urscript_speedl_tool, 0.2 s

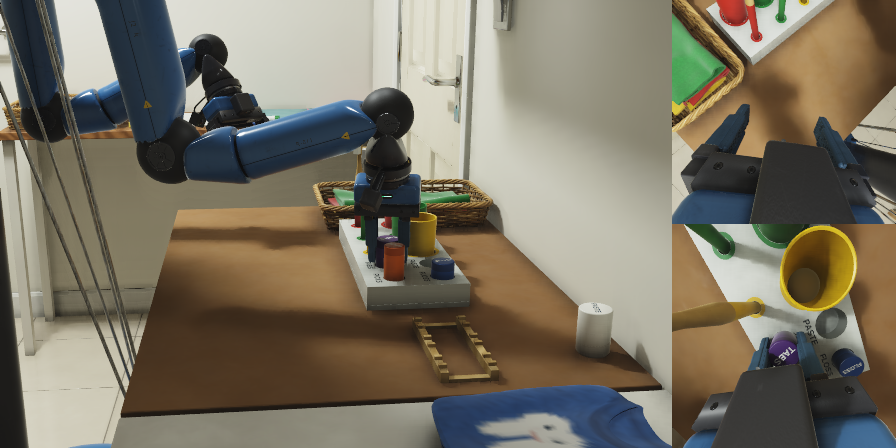R 80 390 1225, 4 98 22, 99 -1 -14, 36. L -152 306 1517, 40 82 -41, -71 -1 -70, 94. Base. Camera 447, 0 27 96, 100 0 0

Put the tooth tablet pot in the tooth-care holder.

speedl(in_tool([0.000, 0.000, 0.000, 0.00, 0.00, 0.00]), a=5) # right
rq_move(119) # right
speedl(in_tool([0.000, 0.000, 0.000, 0.00, 0.00, 0.00]), a=5) # left
rq_move(1) # left
set_base([0.000, 0.000, 0.00])
